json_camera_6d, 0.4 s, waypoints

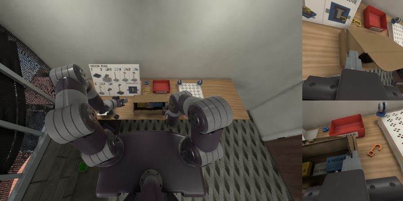R 128 25 892, -2 -56 83, 100 0 3, 2. L -189 2 820, 44 -16 88, 89 -3 -45, 0. Base. Head 0 60. Camera 904, 0 -50 -87
{"right": {"position": [0.128, 0.025, 0.892], "rotation": [0.020, -0.829, -0.559, 1.000, 0.004, 0.030], "gripper": 0.002}, "left": {"position": [-0.189, 0.002, 0.820], "rotation": [-0.103, -0.986, -0.131, 0.894, -0.034, -0.448], "gripper": 0.000}, "base": [0.000, 0.000, 0.000], "head": [0.001, 1.048]}

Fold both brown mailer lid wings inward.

{"right": {"position": [0.128, 0.025, 0.892], "rotation": [0.026, -0.828, -0.561, 0.999, 0.006, 0.037], "gripper": 0.000}, "left": {"position": [-0.159, -0.036, 0.788], "rotation": [-0.049, -0.996, 0.069, 0.790, -0.081, -0.608], "gripper": 0.000}, "base": [0.000, 0.000, 0.000], "head": [0.001, 1.048]}
